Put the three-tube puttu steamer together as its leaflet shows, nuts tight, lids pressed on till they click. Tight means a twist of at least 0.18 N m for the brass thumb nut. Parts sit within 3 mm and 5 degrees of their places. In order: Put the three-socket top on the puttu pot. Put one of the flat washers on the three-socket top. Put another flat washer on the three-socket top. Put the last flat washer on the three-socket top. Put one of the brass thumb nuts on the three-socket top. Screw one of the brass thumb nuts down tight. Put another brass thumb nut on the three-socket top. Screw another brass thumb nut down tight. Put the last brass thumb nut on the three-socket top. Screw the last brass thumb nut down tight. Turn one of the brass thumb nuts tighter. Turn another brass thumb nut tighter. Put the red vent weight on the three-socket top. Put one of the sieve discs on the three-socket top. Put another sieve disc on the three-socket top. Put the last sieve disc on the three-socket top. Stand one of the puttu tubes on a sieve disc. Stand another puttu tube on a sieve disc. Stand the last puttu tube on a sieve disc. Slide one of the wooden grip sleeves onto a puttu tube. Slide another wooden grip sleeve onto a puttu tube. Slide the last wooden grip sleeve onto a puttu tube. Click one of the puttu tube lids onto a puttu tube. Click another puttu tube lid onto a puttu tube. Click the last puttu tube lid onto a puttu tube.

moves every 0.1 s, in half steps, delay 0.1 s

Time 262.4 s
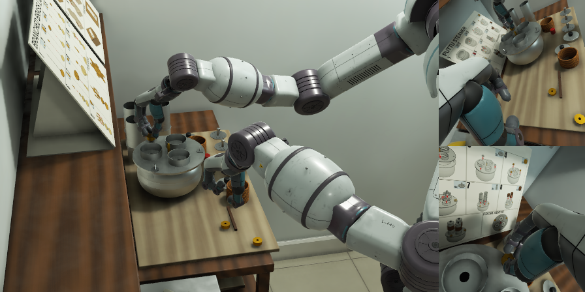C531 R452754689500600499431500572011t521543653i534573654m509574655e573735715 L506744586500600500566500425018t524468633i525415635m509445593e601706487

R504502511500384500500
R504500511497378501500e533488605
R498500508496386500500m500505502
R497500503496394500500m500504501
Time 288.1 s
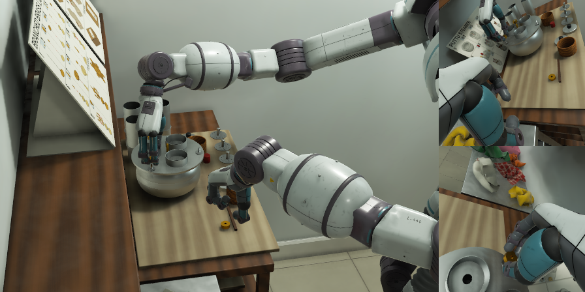C531 R457752651500600500476500403017t521539653i533577654m509577655e559712724 L509744571500600500566500425018t524468633i525415635m509445593e611695478

R496510489498500505500
R497512492
R497510497499500502500
R498508499
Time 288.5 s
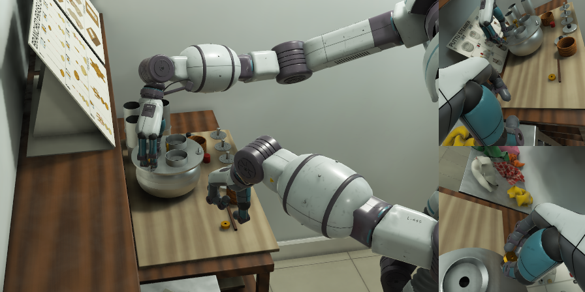C531 R456754649497600499476498403017t521539653i533577654m509577655e560713723 L509744571500600500566500425018t524468633i525415635m509445593e611695478

R500508500
hold
hold
R500502500500500500500
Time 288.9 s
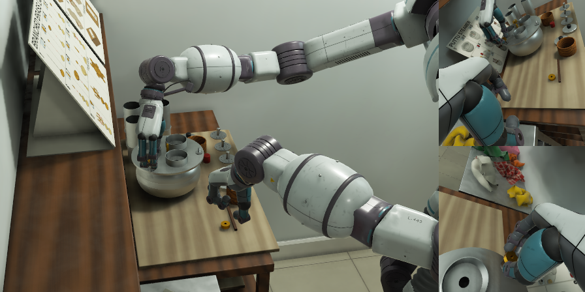C531 R456754649497600499476498403017t521539653i533577654m509576655e560713723 L509744571500600500566500425018t524468633i525415635m509445593e611695478

R500498500
R500500500
R500504500t501509498
hold
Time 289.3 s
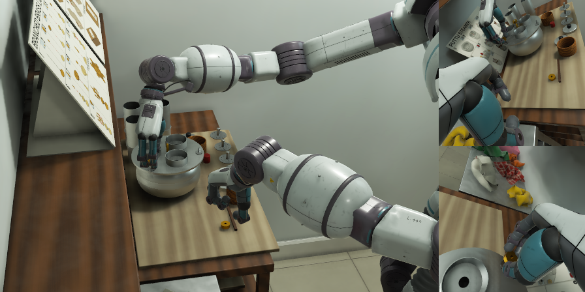C531 R456754649497600499476498403017t521539653i533577654m509577655e560713723 L509744571500600500566500425018t524468633i525415635m509445593e611695478

hold
R499504497
hold
R501504498
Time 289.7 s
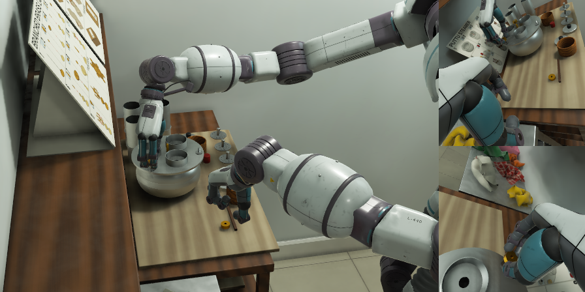C531 R456754649497600499476498403017t521539653i533577654m509576655e560713723 L509744571500600500566500425018t524468633i525415635m509445593e611695478

R503504499
R504504502 L500500500
hold
R501504503500500500500
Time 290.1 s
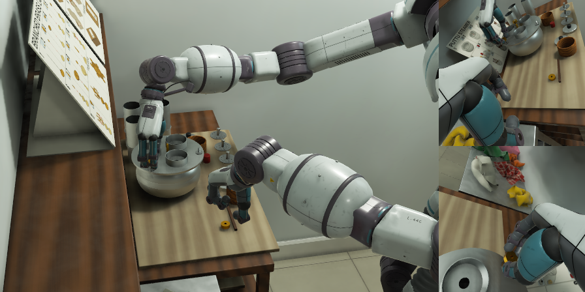C531 R456754649497600499476498403017t521539653i533577654m509576655e560714723 L509744571500600500566500425018t524468633i525415635m509445593e612695478

hold
R499504502
R497504501
hold
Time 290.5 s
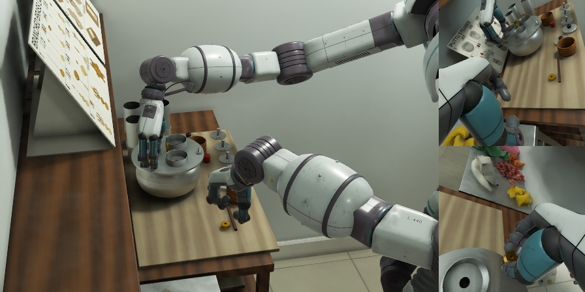C531 R456754649496600499476498403017t521539653i533577654m509576655e560714723 L509744571500600500566500425018t524468633i525415635m509445593e612695478

R498504499
R500506500
R500508500
hold
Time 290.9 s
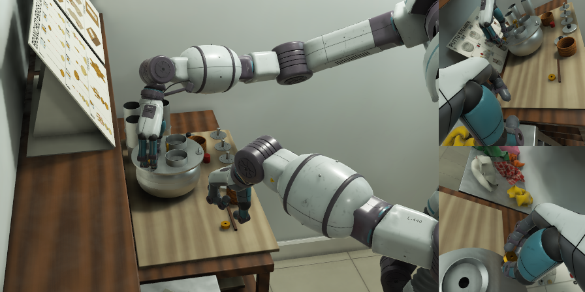C531 R456754649496600499476498403017t522539653i533577654m509576655e560714723 L509744571500600500566500425018t524468633i525415635m509445593e611695478

R500508500
hold
hold
R499502502497500497500
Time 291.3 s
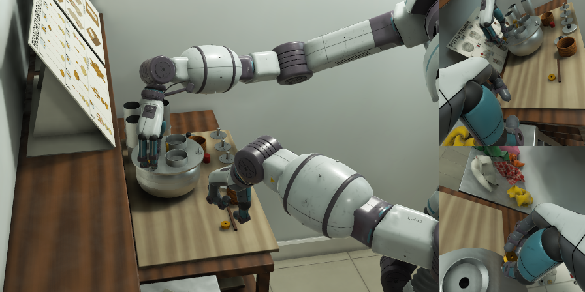C531 R456754649496600499476498403017t522539653i533577654m509576655e560714723 L509744571500600500566500425018t524468633i525415635m509445593e612695478

R499498502494500493500e494492499
R497502501
R497504501497500497500
R497504501
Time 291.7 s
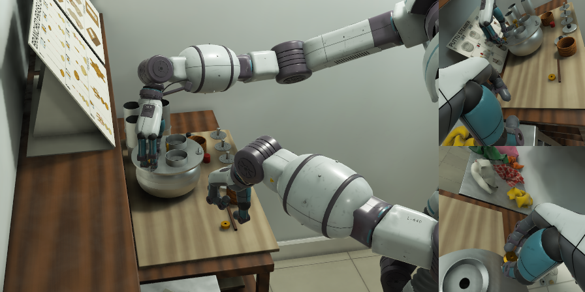C531 R456754649499600497476496403017t522539653i533577654m509576655e559713723 L509744571500600500566500425018t524468633i525415635m509445593e611695478

R496504500
R496504498
R499504497
R503504499
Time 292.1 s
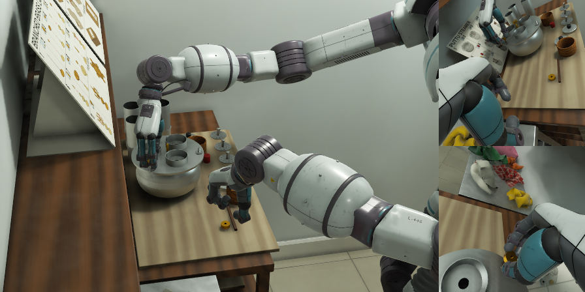C531 R456754649500600496476496403017t522539653i533577654m509576655e559712722 L509744571500600500566500425018t524468633i525415635m509445593e611695478

R504504500
R504504502
hold
R500504504
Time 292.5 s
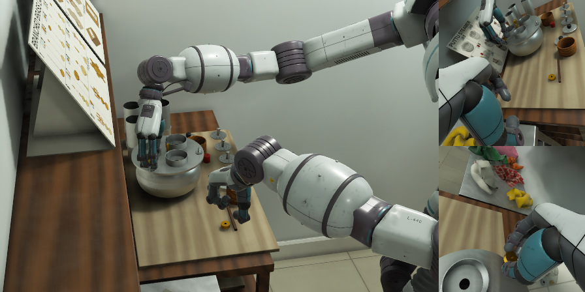C531 R456754649500600496476496403017t522539653i533577654m509576655e560713723 L509744571500600500566500425018t524468633i525415635m509445593e611695478

hold
R497504503
hold
R496504500
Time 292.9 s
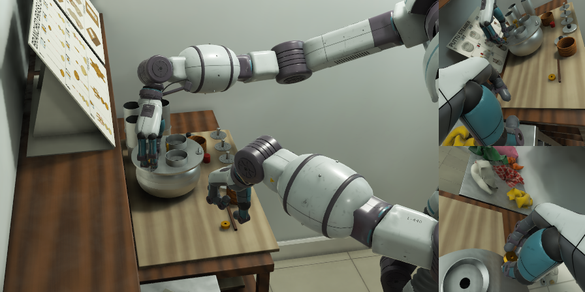C531 R456754649500600496476496403017t522539653i533577654m509576655e559713723 L509744571500600500566500425018t524468633i525415635m509445593e612695478

hold
R498506499
R503510499
hold
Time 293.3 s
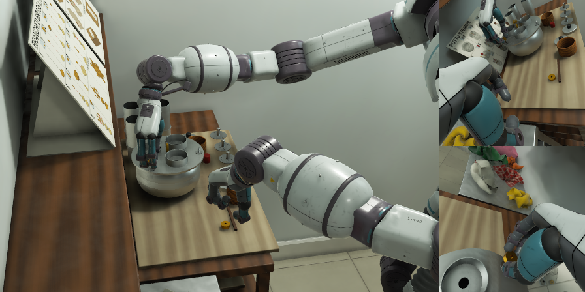C531 R456754649500600496476496403017t522539653i533577654m509576654e559713723 L509744571500600500566500425018t524468633i525415635m509445593e611695478

hold
hold
R497504501498500495500
R497500501498500490500
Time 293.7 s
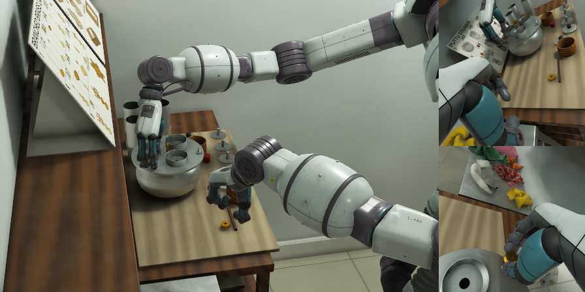C531 R456755649500600496476496403017t522539653i533577654m509576654e559713722 L509744571500600500566500425018t524468633i525415635m509445593e611695478

hold
R498504499500500496500
R497504501
R496504500
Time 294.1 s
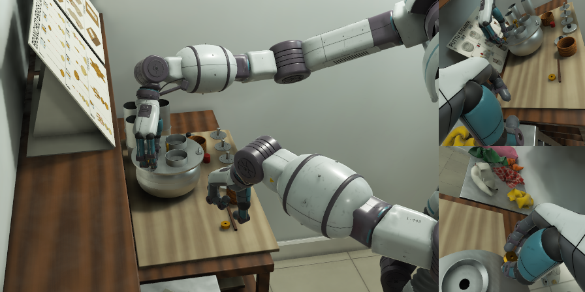C531 R456754649505600495476496403017t522539653i533577654m509576654e558711721 L509744571500600500566500425018t524468633i525415635m509445593e611695478

R498504499
R502504496
R503504497
R504504500
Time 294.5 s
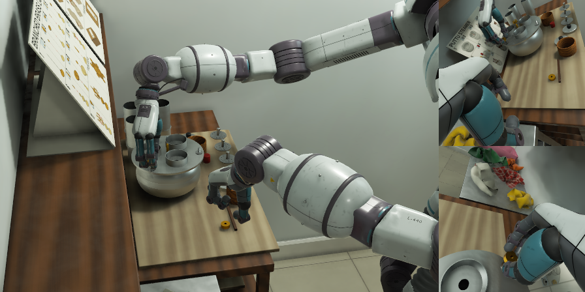C531 R456754649505600495476496403017t522539653i533577654m509576654e558711720 L509744571500600500566500425018t524468633i525415635m509445593e611695478

R505502504
hold
R500500504
R498500505
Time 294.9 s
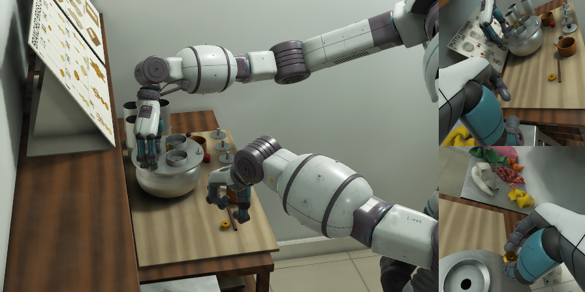C531 R456755649505600495476496403017t522539653i533577654m509576655e558712721 L509744571500600500566500425018t524468633i525415635m509445593e611695478

R494500504
R493502501
R495502498
R497502497
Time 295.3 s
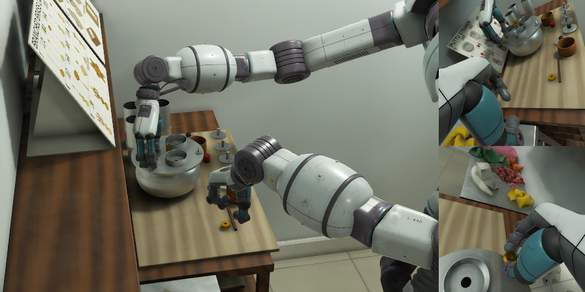C531 R455755650505600495476496403017t522539653i533577654m509576655e558711720 L509744571500600500566500425018t524468633i525415635m509445593e611695478

R502504496
R503506499
R504506500
R502502501
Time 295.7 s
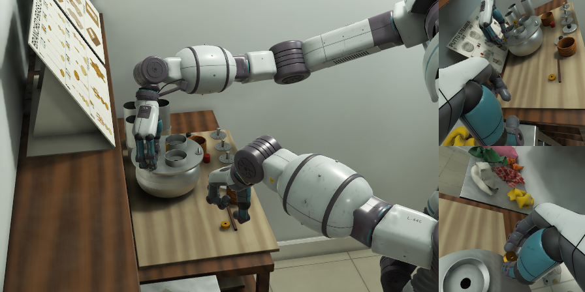C531 R456755649505600495476496403017t522539653i533577654m509576655e558712720 L509744571500600500566500425018t524468633i525415635m509445593e611695478

hold
hold
R500510500
R500518500500506500500
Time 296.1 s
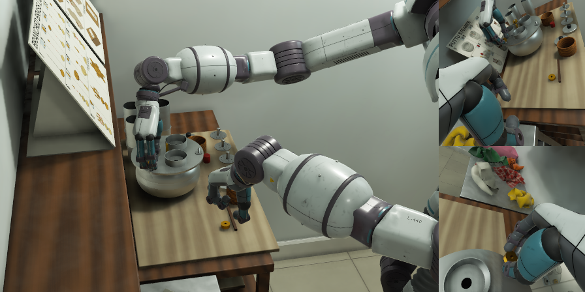C531 R456755649505600495476496403017t522539653i533577654m509576655e558712720 L509744571500600500566500425018t524468633i525415635m509445593e611695478

R502518501500534500500
R502514501500566500500e546556543
R503510503500584500500
R503508503500588500500
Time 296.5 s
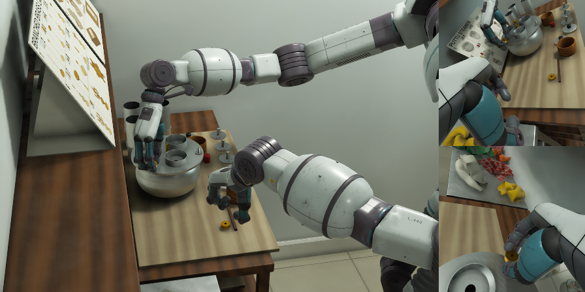C531 R456757649503600494449497414017t522539653i534577654m509576654e565720727 L509744571500600500566500425018t524468633i525415635m509445593e612695478

R504506502500588500500
R502498496499588502500t500503500i500496499m500497499
R502500495501590503500t500503499i500498499m500498499
R504500495501592503500i500499500m500497499
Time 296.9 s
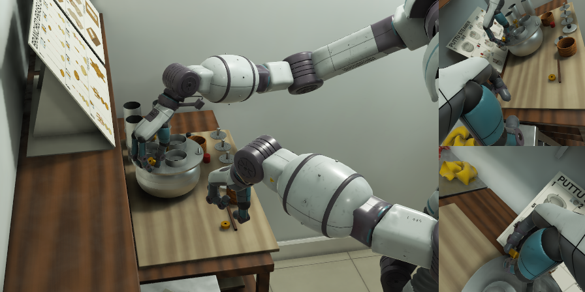C531 R456758649500600493409497459006t522547652i533573653m509573653e572728728 L509744571500600500566500425018t524468633i525415635m509445593e612695478

R504500495502602501500t500504499i500499500
R503500497504614502500t500502500
R502500492504620500500
R502498492504616500500t500502500e472498373
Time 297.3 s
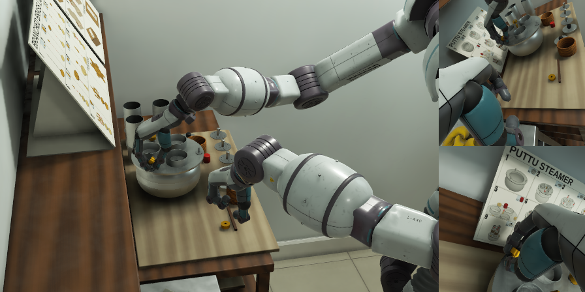C531 R456758650495600494405497530001t522550651i533572653m509571653e572734712 L509744571500600500566500425018t524468633i525415635m509445593e611695478

R502496492506580501500i500499500m500498500
R500498496506536501500
hold
R499498502502500501500t500502499i500498500m500498499
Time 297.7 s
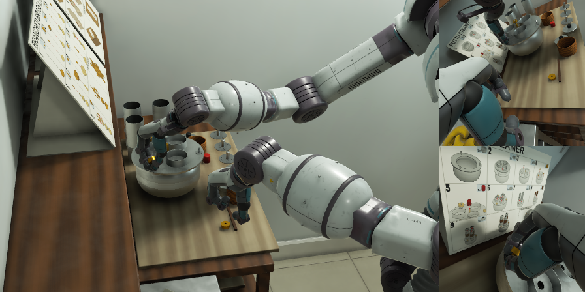C531 R456758649493600498428497569000t522551651i533571653m509570653e568733700 L509744571500600500566500425018t524468633i525415635m509445593e611695478

R500498500t500499500i500500501m500499500
Rt500498501m500500501
Rt500492502i500505501m500505501
R500498500500498500500t499487502i500509500m500510501
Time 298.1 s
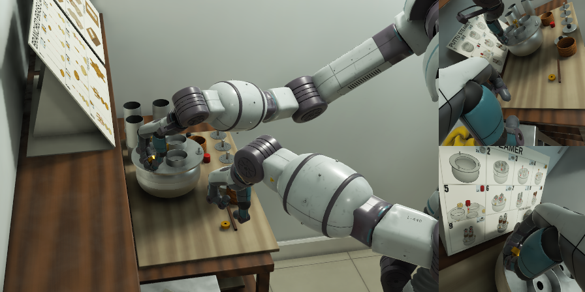C531 R456758649493600498428496569001t522549652i533571654m509570654e568733700 L509744571500600500566500425018t524468633i525415635m509445593e612695478

R500494500500494500500t499486501i500509500m500511501
R500486500502480496500m500508500
R501476498505454489500
R500474500504446486500m500501500
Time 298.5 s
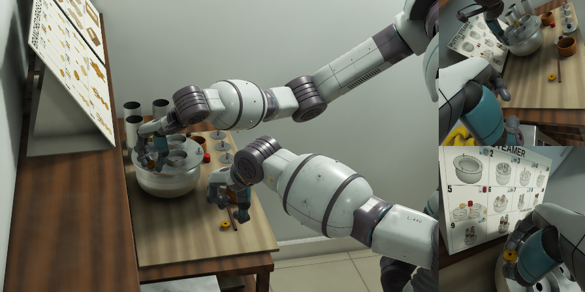C531 R457756648495600499422497562026t521535653i533581654m509581654e568732703 L509744571500600500566500425018t524468633i525415635m509445593e612695478

R500484500502464492500
hold
hold
hold
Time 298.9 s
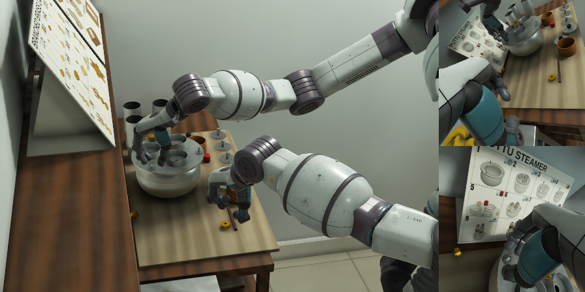C531 R457753648500600500410500544027t521534653i533581654m509582654e567731707 L509744571500600500566500425018t524468633i525415635m509445593e612695478

hold
hold
hold
hold
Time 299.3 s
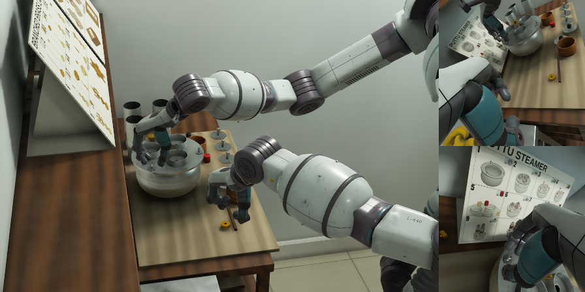C531 R457753648500600500410500544027t521534653i533581654m509582654e567731707 L509744571500600500566500425018t524468633i525415635m509445593e612695478

R499500502500452500500t500501500i500499500m500498500e505496551
R501500503500408500500t500504500i500496500m500495500
R501500512500388500500
R501498507496392498500t500504500i500496500m500495500
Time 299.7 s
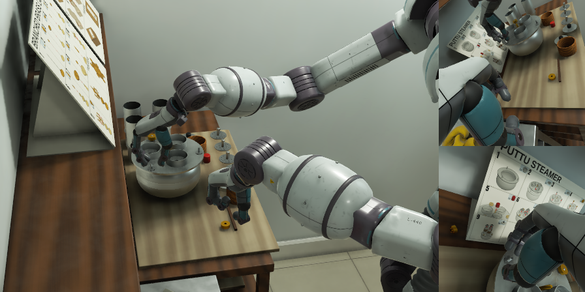C531 R457753648500600502400500506022t521537653i533579654m509579654e569729719 L509744571500600500566501425018t524468633i525415635m509445593e612695478

R498498505496398500500t500503500i500496500m500495500
R497498501494402499500t500503500i500496500
R497500503496406500500t500503500
R497502503496408498500t501503499m500498499e469446510
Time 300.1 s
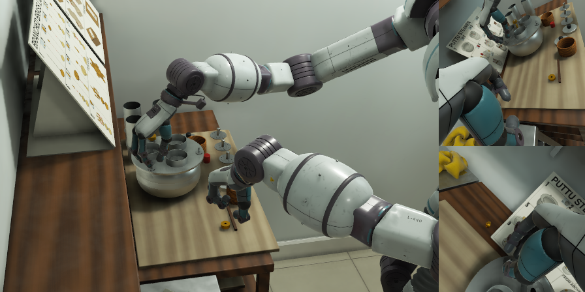C531 R457754649500600502420501440013t521541653i533574654m509573654e567723728 L509744571500600500566500425018t524468633i525415635m509445593e612695478

R497506503496410498500t501511497i499495498m500495498e459436499
R496506505496442498500t500501500i501500500m500501500
R499506502496506498500t500502500i500499500m500499500
R503508499499562497500t501507498i499496499m500497499
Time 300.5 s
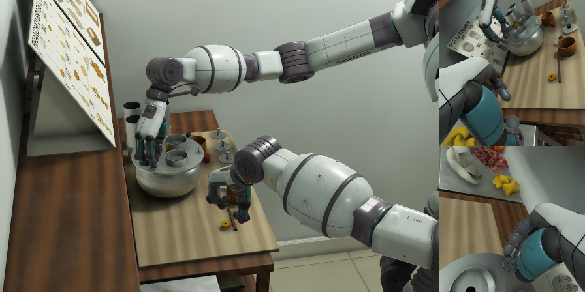C531 R456755650499600501457501410005t522546652i534572654m509571653e563715728 L509744571500600500566500425018t524468633i525415635m509445593e611695478

R504504500500586500500t500498501i500501501m500501501
R505500498499590502500t499495502m500503501
R503502497499590502500
R500502496502594501500
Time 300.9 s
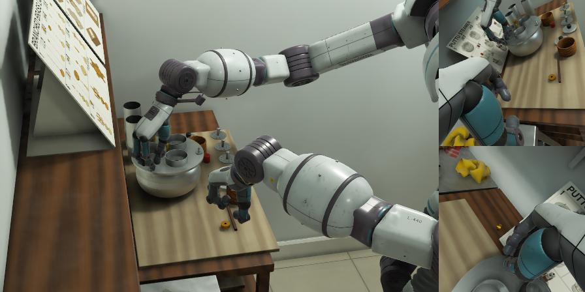C531 R457755650501600500415500447008t521545653i533572655m509573654e568722731 L509743571500600500566500425018t524468633i525415635m509445593e611695478

R498502495502600501500m500501500
R501500494504608502500e491520428
R501496494504618500500
R501488494504598502500m500499500
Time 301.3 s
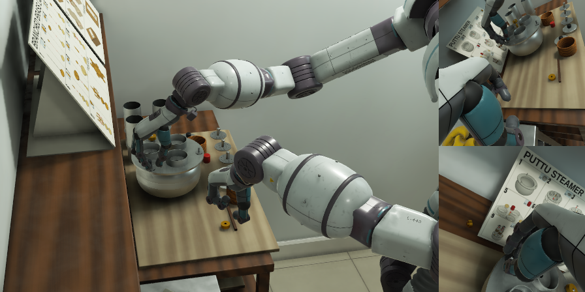C531 R457756649501600499401501515010t521543653i534573655m509575655e567727718 L509744571500600500566500425018t524468633i525415635m509445593e611695478

R500490496504524502500
R500492500504448500500
R500490509504406502500
R503494508500396500500
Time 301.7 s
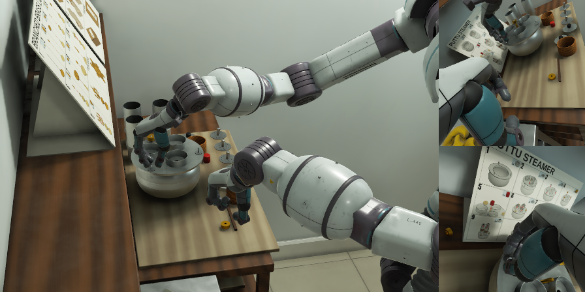C531 R457754648501600500402501520010t521543653i534573655m509574655e567726720 L509744571500600500566500425018t524468633i525415635m509445593e612695478

R501498507497394501500
R497498501496400500500
R497498503496404500500
R497500503496408498500
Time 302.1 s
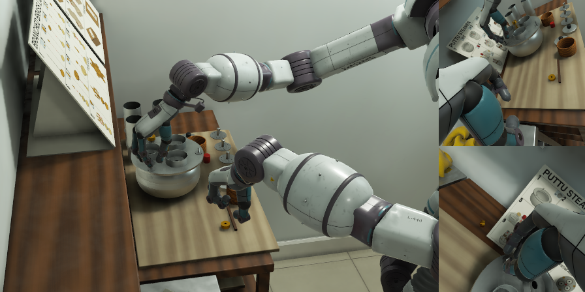C531 R457754649500600502412501452010t521543653i534573655m509574655e567721730 L509744571500600500566500425018t524468633i525415635m509445593e612695478

R496502505496410498500
R497506503496410498500
R497506501496446500500e476470485
R499506497498512499500
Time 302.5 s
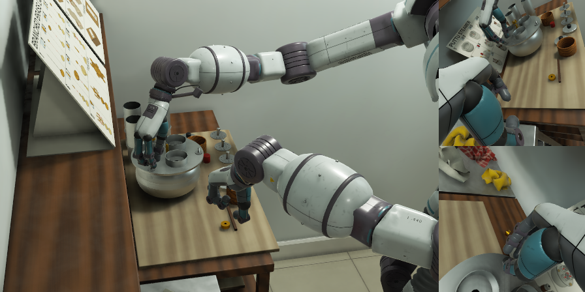C531 R457755650500600501456501410010t521543653i534573655m509574654e562714727 L509744571500600500566500425018t524468633i525415635m509445593e612695478

R502506501501564498500
R505506498500582500500
R503502497499586502500
R502502496499586502500
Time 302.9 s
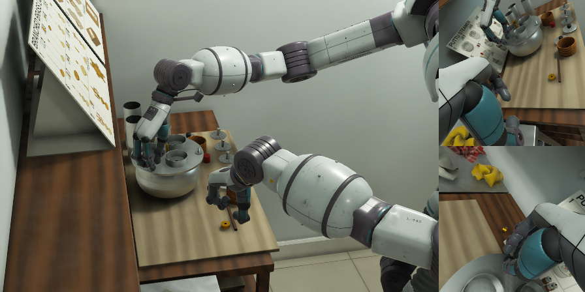C531 R457756650501600501424501434010t521543653i534573655m509574654e567718732 L509744571500600500566500425018t524468633i525415635m509445593e612695478

R500502496502590501500
R501500494502596501500
R501498494504602502500
R501496494504612502500e481516408
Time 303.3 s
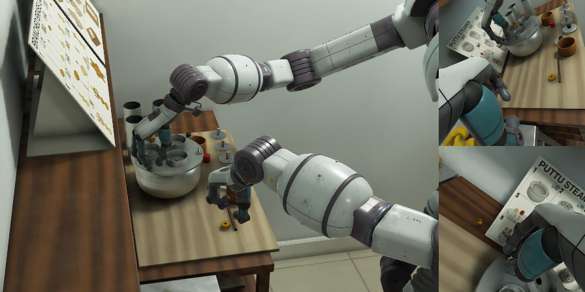C531 R457756649501600499400501493010t521543653i534573655m509574654e568725724 L509744571500600500566500425018t524468633i525415635m509445593e612695478

R498490495504608500500
R498488495504544502500
R500488500504464502500
R503492508504414502500
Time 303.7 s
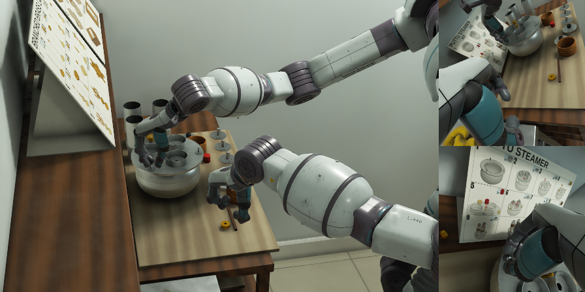C531 R457754648500600499408501539010t521543653i534573655m509574655e566725716 L509744571500600500566500425018t524468633i525415635m509445593e611695478

R500492509500398500500
R499496506498396499500
R498498504497400501500
R497498501496406500500
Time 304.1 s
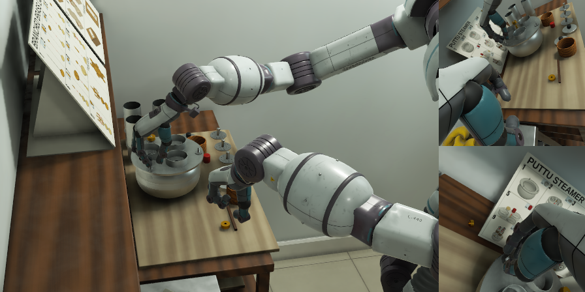C531 R457753649500600502404501472010t521543653i534573655m509574654e567721730 L509744572500600500566500425018t524468633i525415635m509445593e612695478

R497500501496410498500
R497500503496410498500
R497506503496410498500
R495504502496418500500
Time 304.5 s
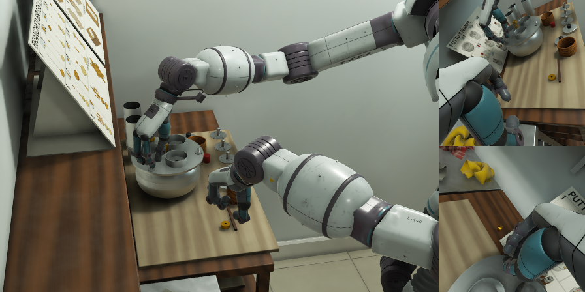C531 R457754650500600502439501421010t521543653i534573655m509574654e563715730 L509744571500600500566500425018t524468633i525415635m509445593e612695478

R496502498496448500500
R499500497
hold
hold
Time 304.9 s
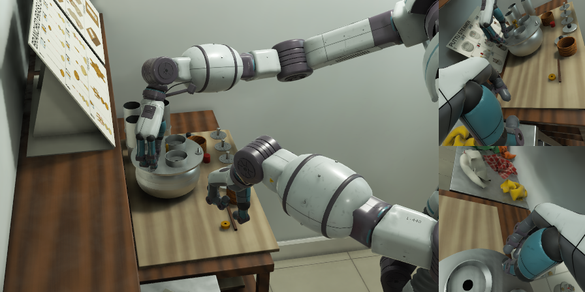C531 R456755649499600500466500406010t521543653i534573655m509574654e561713726 L509744571500600500566500425018t524468633i525415635m509445593e612695478

hold
hold
R499504497501534498500e517528510
R500508496501568498500
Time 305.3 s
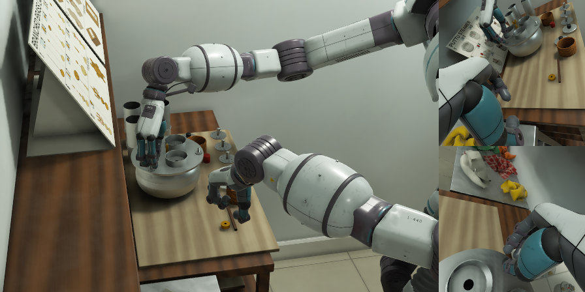C531 R456755650500600500464500407010t521543653i534573655m509574654e562714727 L509744571500600500566500425018t524468633i525415635m509445593e612695478

R504510495500586500500
R503500499501588503500
R502498496501590503500
R502502495502592501500
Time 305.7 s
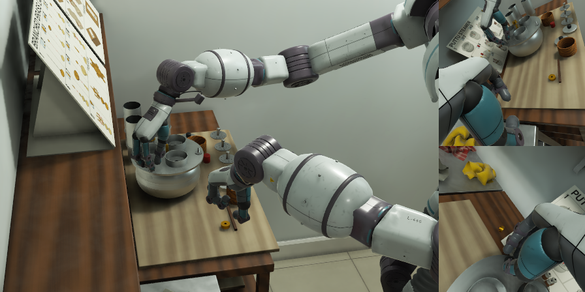C531 R457756649501600500419501442010t521543653i534573655m509574654e568722730 L509743571500600500566500425018t524468633i525415635m509445593e611695478

R501502494502598501500
R501500494504604502500
R498498495504614502500
R499492493504616502500
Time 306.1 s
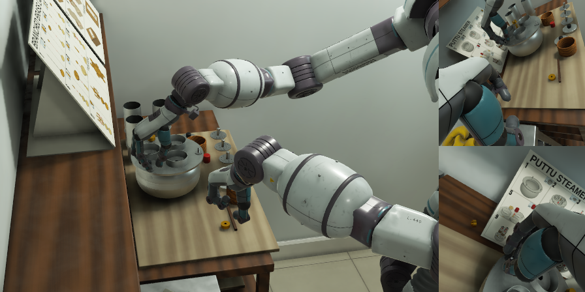C531 R457756648501600499400501507010t521543653i534573655m509574655e568728718 L509744571500600500566500425018t524468633i525415635m509445593e611695478

R500488496504548502500
R501486498504454502500e502488543
R500492509504398502500e511480595
R501494512500388500500e510474593
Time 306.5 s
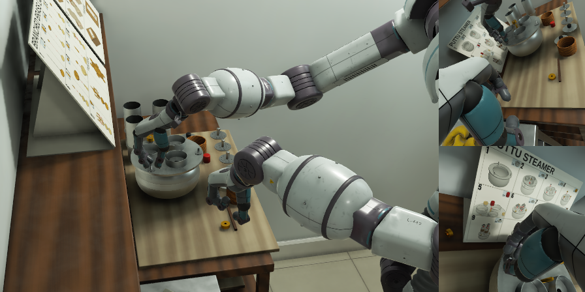C531 R456754647501600500402500519010t521543653i534573655m509574655e567726719 L509744571500600501566501425018t524468633i525415635m509445593e612695478

R500498509498394499500e505472571
R498498504496400500500e496470551
R498498499496406500500
R497500501496410500500
